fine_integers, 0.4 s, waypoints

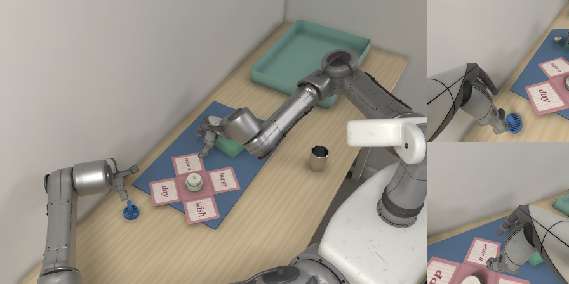R 650 -41 909, 26 37 -89, 82 -57 0, 33, tips 13 16 134, 16 85 135, 7 47 80, -11 43 71. L 674 223 909, -7 -24 -97, -95 31 0, 19, tips 16 -26 122, 17 -75 123, 7 -47 81, -11 -43 72. Base. Camera -59 542 1850, 52 -47 -71, -68 -74 -1
64999,-4124,90908,-25364,-13296,-6059,3340,1298,1644,13396,1632,8489,13542,694,4719,7983,-1069,4309,7065,67376,22288,90860,17183,-23740,2226,1902,1562,-2587,12220,1733,-7531,12340,678,-4687,8055,-1070,-4349,7170,0,0,0

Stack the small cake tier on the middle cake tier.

74044,-16640,89709,-26955,-10462,-6786,3300,1256,1632,13394,1634,8498,13540,623,4688,7939,-1067,4310,7075,67426,22270,90838,17191,-23746,2203,1917,1533,-2610,12219,1742,-7485,12318,654,-4698,8100,-1068,-4349,7180,0,-2,-4
